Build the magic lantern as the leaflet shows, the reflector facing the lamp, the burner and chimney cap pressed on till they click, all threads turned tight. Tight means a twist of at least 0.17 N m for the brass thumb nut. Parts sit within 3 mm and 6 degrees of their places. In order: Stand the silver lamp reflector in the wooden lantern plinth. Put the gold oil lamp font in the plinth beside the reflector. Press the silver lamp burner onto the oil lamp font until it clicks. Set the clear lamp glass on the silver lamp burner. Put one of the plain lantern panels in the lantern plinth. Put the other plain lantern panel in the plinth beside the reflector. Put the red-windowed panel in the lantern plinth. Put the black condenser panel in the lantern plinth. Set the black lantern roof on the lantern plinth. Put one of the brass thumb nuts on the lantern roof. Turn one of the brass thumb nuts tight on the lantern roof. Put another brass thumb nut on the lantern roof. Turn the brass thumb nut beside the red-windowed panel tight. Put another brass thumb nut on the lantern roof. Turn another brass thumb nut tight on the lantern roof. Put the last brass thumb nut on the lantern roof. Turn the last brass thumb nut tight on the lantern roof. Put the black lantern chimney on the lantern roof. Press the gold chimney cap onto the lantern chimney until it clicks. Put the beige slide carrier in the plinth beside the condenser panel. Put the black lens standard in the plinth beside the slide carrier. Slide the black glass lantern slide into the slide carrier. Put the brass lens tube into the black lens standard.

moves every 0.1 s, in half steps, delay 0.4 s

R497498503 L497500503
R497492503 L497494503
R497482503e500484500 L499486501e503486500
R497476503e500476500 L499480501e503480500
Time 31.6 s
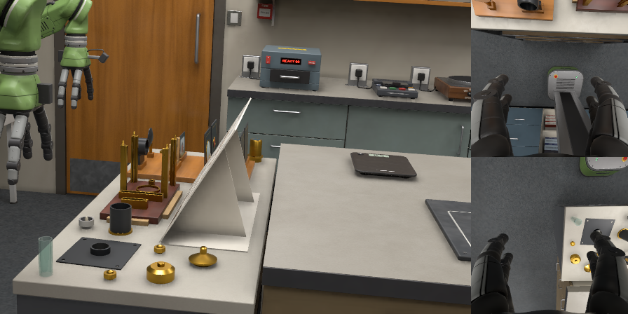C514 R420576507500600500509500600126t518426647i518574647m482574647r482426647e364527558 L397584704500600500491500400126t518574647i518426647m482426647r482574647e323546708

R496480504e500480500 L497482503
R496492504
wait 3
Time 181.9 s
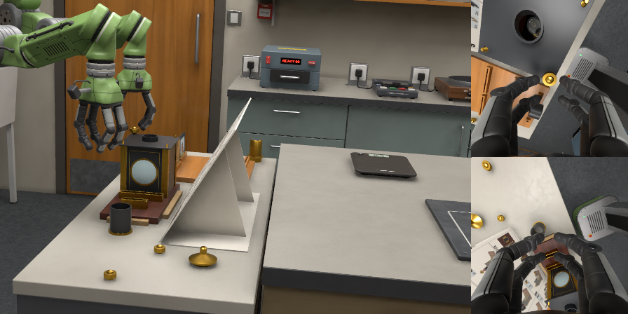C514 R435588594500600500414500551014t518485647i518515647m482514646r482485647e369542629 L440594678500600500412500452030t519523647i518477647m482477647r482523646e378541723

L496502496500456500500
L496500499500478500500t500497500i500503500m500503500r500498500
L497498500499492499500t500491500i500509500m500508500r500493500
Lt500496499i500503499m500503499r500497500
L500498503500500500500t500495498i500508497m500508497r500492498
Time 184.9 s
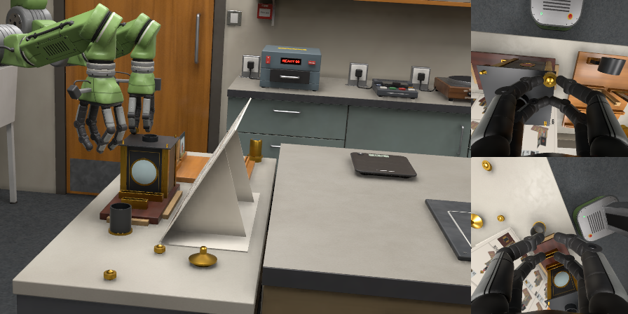C514 R436588594500600500414500551014t518485647i518515647m482514646r482485647e369541629 L447595673500600500525500597018t519517646i518483646m482495642r482506642e386551717

L482500496500612500500
Re501502499 L480500500500612500500e490502504
L480498506500612500500
L480500508499612501500
L484500510500608500500
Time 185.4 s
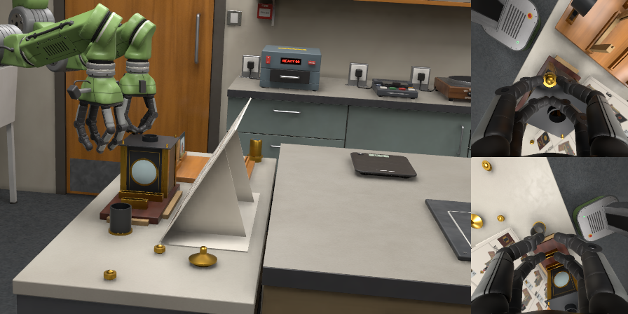C514 R435588594500600500414500551014t518485647i518515647m482514646r482485647e369541629 L443595670500600500597500524018t519517646i518483646m482495642r482506642e385555716

L489498511500590500500
L490498510500566500500
L494500506500536500500
hold
hold
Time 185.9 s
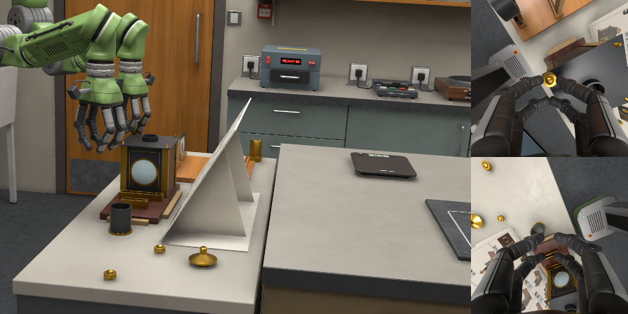C514 R435588594500600500414500551014t518485647i518515647m482514646r482485647e369541629 L439595671500600500570500429018t519517646i518483646m482495642r482506642e382558718

L499498501t499489496i500516494m500506497r500494497
Lt500496499i500506498m500502499r500498499
L499498501500498500500t500501500i500499500m500499500r500501500
Re501502499 L499498501500492500500i500499500m500499500r500501500e499490501
L501498499500472500500t500502500i500499500m500498500r500502500
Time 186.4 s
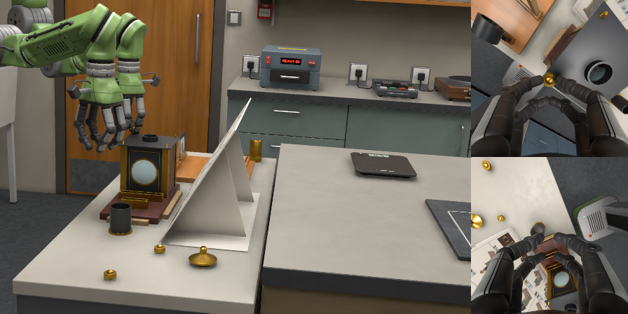C514 R435588594500600500414500551014t518485647i518515647m482514646r482485647e369541629 L438595672500600500552500415018t519517646i518483647m482494642r482506642e382558718

L503498497500450500500t500502500i500498500m500498500r500502500
L506494494499424499500t500505500i500495500m500492501r500508501
L510492493499402499500t500504500i500496500m500489503r500511503
L514494494500392500500m500489503r500511503
L516496499500392500500m500492503
L516498504499392499500m500495501r500505501
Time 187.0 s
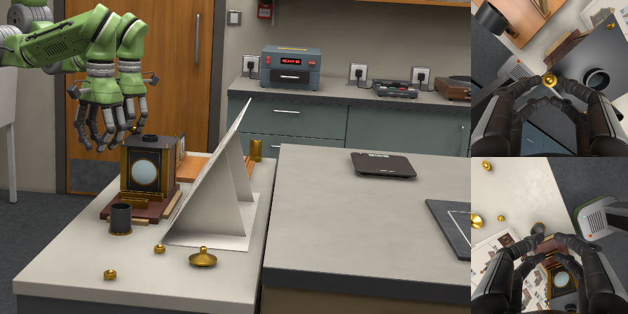C514 R435588594500600500414500551014t518485647i518515647m482514646r482485647e369542629 L439595671500600500574500433024t519520647i518480647m482491642r482509643e382555717

L516498507499392499500m500497501r500503501
L513498510500392500500
L510498513500390500500
L510500516500390500500m500499500
L508500517500392500500
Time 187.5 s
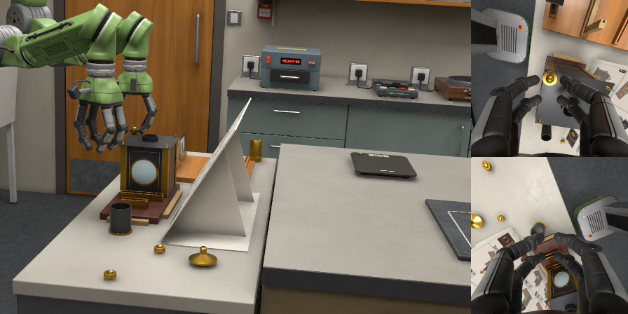C514 R435588593500600500414500551014t518485647i518515647m482514646r482485647e369542629 L443594670500600500596500529031t519523647i518476647m482478646r482522646e384549717

L503498517499392499500
L499498518499392499500
L494498520500392500500
L493498518500390500500
L490500518500390500500
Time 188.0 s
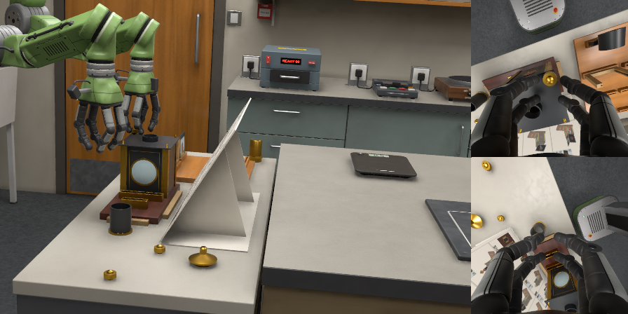C514 R435588594500600500414500551014t518485647i518515647m482514646r482485647e369542629 L447594673500600500523500597031t519523647i518476647m482477647r482523647e385543718

L487500516500392500500
L484498510500392500500e489498508
L483498508500392500500e490508507
L482498507500390500500e489508506
L480498503500390500500e490506504
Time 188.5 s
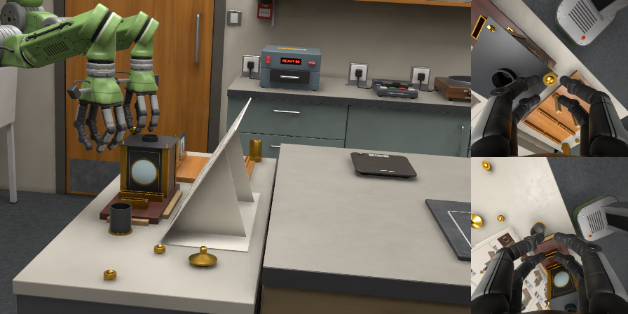C514 R435588594500600500414500551014t518485647i518515647m482514646r482485647e369542629 L445594678500600500427500568031t519523647i518476647m482477647r482523647e381539722

L480500497500390500500e492506503
L483500494500390500500e494504500
L486500491500390500500e496502499
L487504490500394500500e497500497
L490504490500410500500e499498496
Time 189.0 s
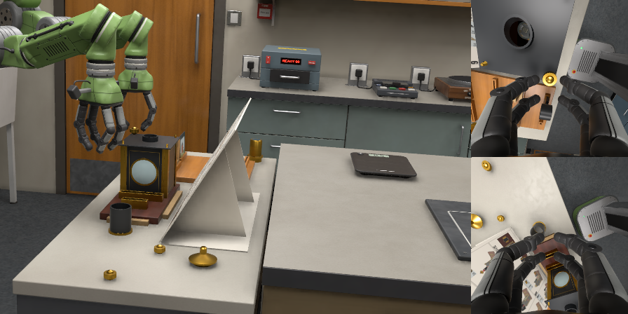C514 R435588594500600500414500551014t518485647i518515647m482514646r482485647e369542629 L441594679500600500404500472031t519523647i518476647m482477647r482523647e378541723

L492504491500430500500
L494502494499456499500
L499500499499478499500t500497500i500504500m500503500r500497500
L499498501500490500500t500492500i500509500m500508500r500492500
Lt500496500i500503500m500503500r500497500
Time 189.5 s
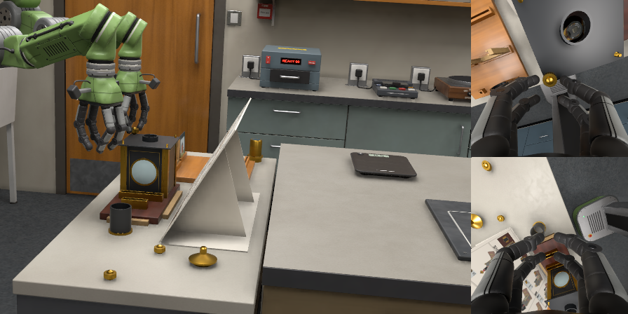C514 R435588594500600500414500551014t518485647i518515647m482514646r482485647e369542629 L438595676500600501467500406031t519523647i518476647m482477647r482523647e377540723

Lt500495499i500508498m500508498r500492498
Lt500491496i500515494m500514495r500486495
Lt500486494i500522490m500520491r500480491
Lm500514493r500486493
L497498503500504500500t500485494i500522491m500510496r500490496
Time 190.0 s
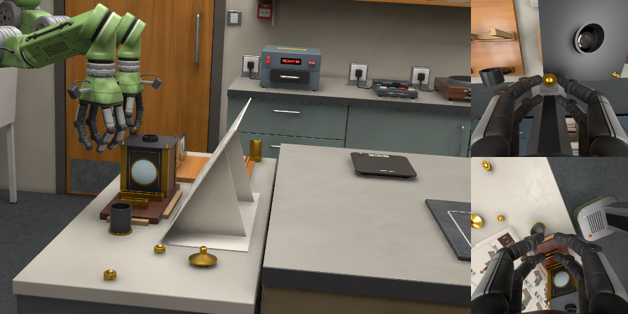C514 R435588594500600500414500551014t518485647i518515647m482514646r482485647e369542629 L437595675500600500483500401022t519519647i518481647m482482646r482518647e377540723

L499498504500522500500
L500498508500544500500
L504498513499574499500i500522491
L507498516500600500500
L511498514500610500500
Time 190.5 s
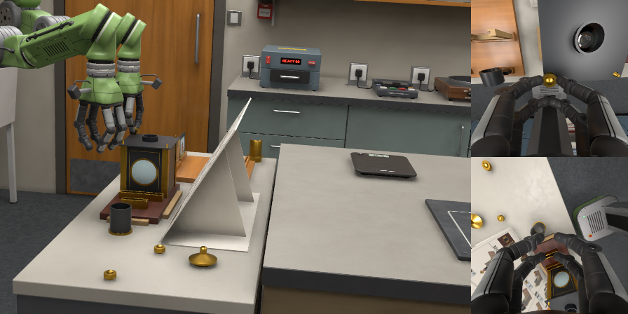C514 R435588594500600500414500551014t518485647i518515647m482514646r482485647e369542629 L437595675500600500479500402018t519517646i518483646m482494642r482506642e377540723

L514498511500612500500
L514498509500612500500
L516498504500612500500
L516498501500612500500
L514498497500612500500
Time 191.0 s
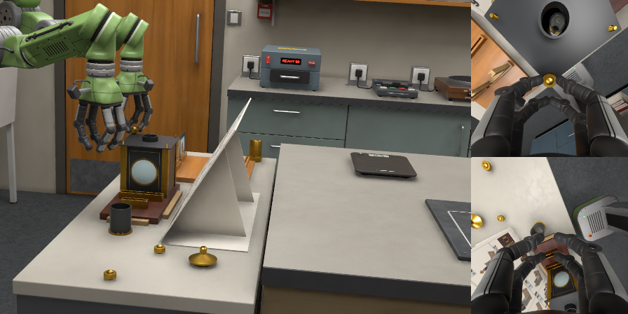C514 R435588594500600500414500551014t518485647i518515647m482514646r482485647e369542629 L440595678500600500414500449018t519517646i518483646m482494642r482506642e378543723

L513498493500612500500
L511498492500612500500
L509498489499612499500
L506500486500612500500
L501498484500612500500
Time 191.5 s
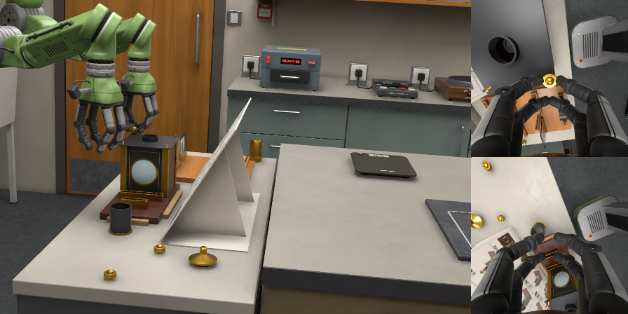C514 R435588594500600500414500551014t518485647i518515647m482514646r482485647e369542629 L444595678500600500414500551018t519517646i518483646m482494642r482506642e382547721

L499498484500612500500
L494498486500612500500
L492498486500612500500
L487498487500612500500
L484498490500612500500
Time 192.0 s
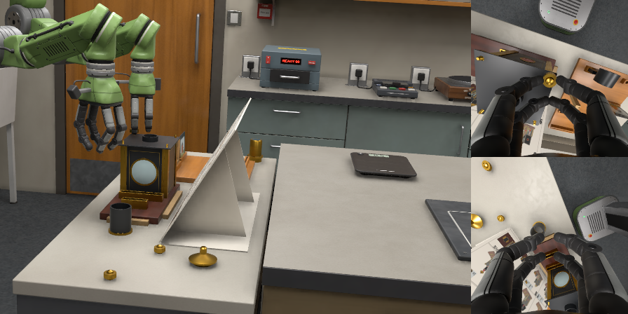C514 R435588594500600500414500551014t518485647i518515647m482514646r482485647e369542629 L447595674500600500514500599018t519517646i518483646m482494642r482506642e385550718

L483498494499612501500
L482498496499612501500
L480500500500612500500
Re501502499 L482500504500612500500e489502506
L482498507500612500500
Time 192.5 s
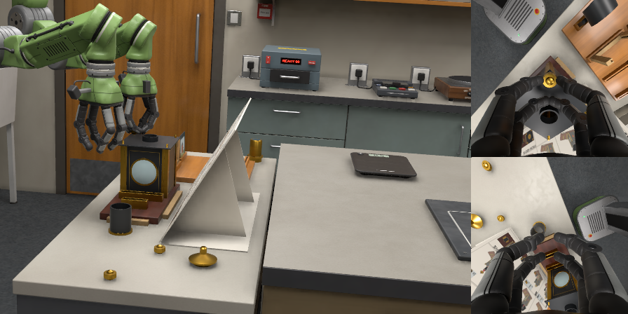C514 R435588594500600500414500551014t518485647i518515647m482514646r482485647e369542629 L444595670500600500590500544018t519517646i518483646m482494642r482506642e385554716

L483498511500608500500
L487500510500590500500
L491498508500566500500
L493498507500536500500
L497498503500512500500
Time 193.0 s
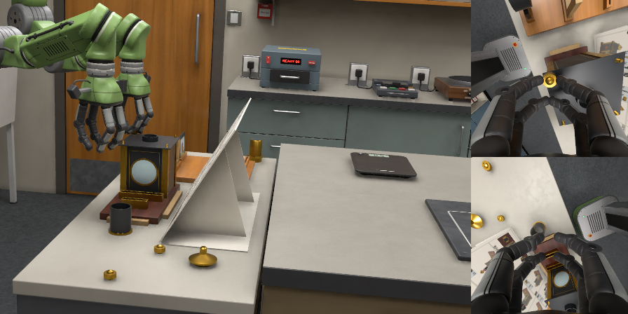C514 R435588594500600500414500551014t518485647i518515647m482514646r482485647e369542629 L439595671500600500582500443018t519517646i518483646m482494642r482506642e382556718

hold
hold
Lt499489496i501516494m500507497r500493497
Lt500496499i500506498m500502499r500498499
L499498501500496500500t500501500i500499500m500499500r500501500
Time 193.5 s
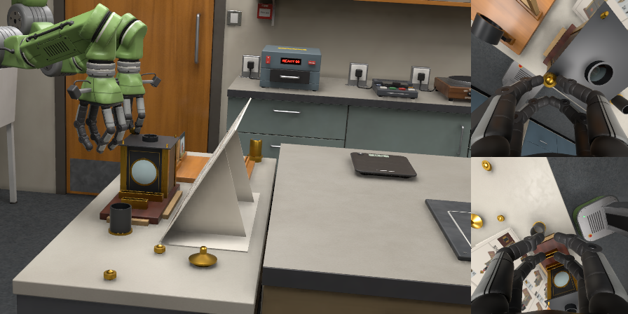C514 R435588594500600500414500551014t518485647i518515647m482514646r482485647e369542629 L438595672500600500552500414018t519517646i518483646m482494642r482506642e381558718

Re501502499 L499500501500490500500t500501500i500499500m500499500r500501500e499490501
L499498499500474500500t500502500i500499500m500498500r500502500
L503496497500452500500t500502500i500498500m500498500r500502500
L509494494500424500500t500505500i500495500m500492501r500508501
L511492494499402499500t500505500m500489503r500511503
L513494496499392499500t500502500i500498500m500489503r500511503
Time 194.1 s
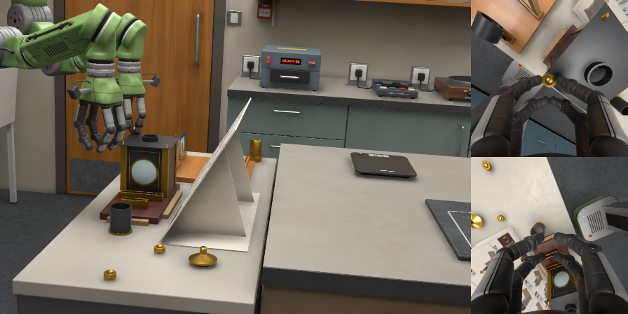C514 R435588594500600500414500551014t518485647i518515647m482514646r482485647e369542629 L438595672500600500557500418022t519519647i518481647m482492643r482507643e381556718

L516498499500390500500m500492502r500508502
L514498503500390500500m500495501r500505501
L514498506500392500500t499500500
L513498510500392500500
L513498513500392500500r500501500
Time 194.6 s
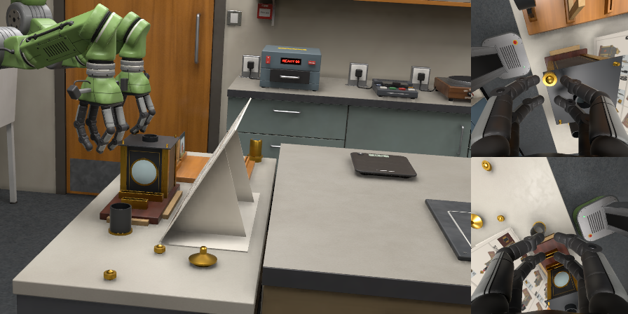C514 R435588594500600500414500551014t518485647i518515647m482514646r482485647e369543629 L441594670500600500599500487031t519524647i518477647m482481646r482519646e384550717

L510500516500390500500
L506498517499390499500
L503498520500392497500m500499500
L500498520500392500500
L496498518500390500500
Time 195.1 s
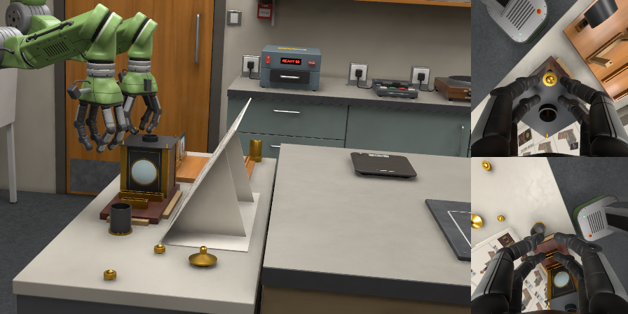C514 R435588594500600500414500551014t518485647i518515647m482514646r482485647e369543629 L446594672499600500561500579031t518524647i518477647m482477646r482523646e385545717

L493498518500390500500
L489500517500392500500
L486500514500392500500e489496508
L484498513500390500500
L483498508500390500500e489500508
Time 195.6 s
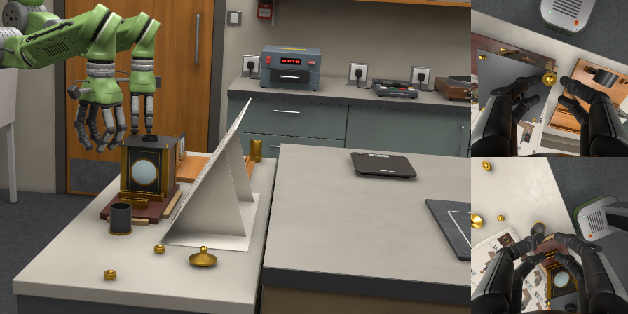C514 R435588594500600500414500551014t518485647i518515647m482514646r482485647e369543629 L446594676500600500461500592031t518524647i518477647m482477646r482523646e383540721

L482500504500392500500e489504506
L482500501500392500500e490508504
L483498497500390500500e492506503
L482500496500390500500e493504501
L486500491500390500500e496504499
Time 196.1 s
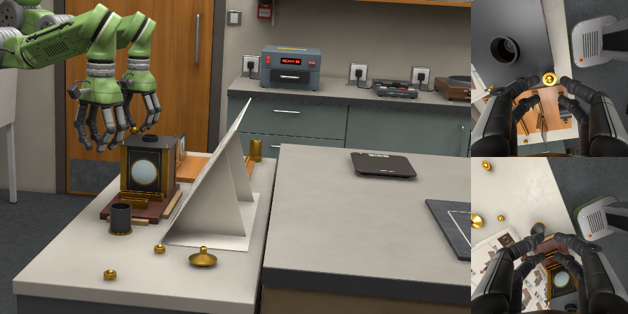C514 R435588594500600500414500550014t518485647i518515647m482514646r482485647e369543629 L442594679500600500401500513031t518524647i518477647m482476646r482523646e379539723

L487502490500394500500e497500497
L490504490500410500500e497496497
L492504491499430499500
L496502496500456500500
L496500499500478500500t500497500i500503500m500502500r500498500
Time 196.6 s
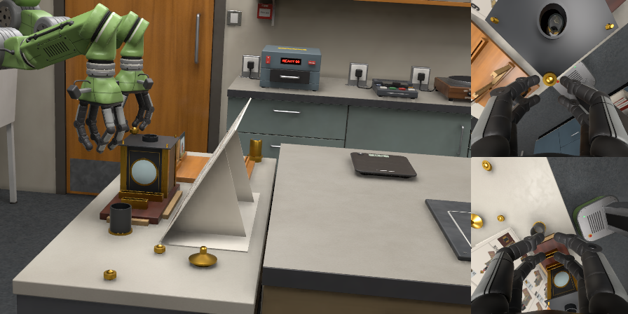C514 R435588594500600500414500551014t518485647i518515647m482514646r482485647e369543629 L439595677500600500439500421031t518524647i518477647m482476646r482523646e377540723

L497498500500490500500t500492500i500509500m500508500r500492500
Lt500494500i500505500m500506500r500495500
Lt500495498i500507497m500507498r500493498
Lt500491496i500515494m500512495r500488495
Lt500486494i500522491m500518492r500481492
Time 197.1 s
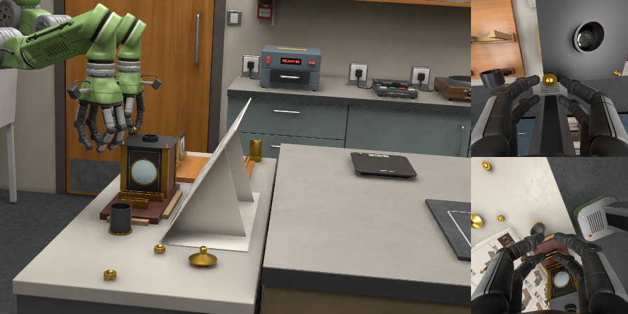C514 R435588594500600500414500551014t518485647i518515647m482514646r482485647e369543629 L437595675500600500482500402027t518522647i518478647m482478646r482522646e377539723

Lr500486494
L500498503499504499500t500485494i500521491m500509496r500491496
L500498506499522499500m500508497r500492497
L501496507500546500500
L506498511500574500500
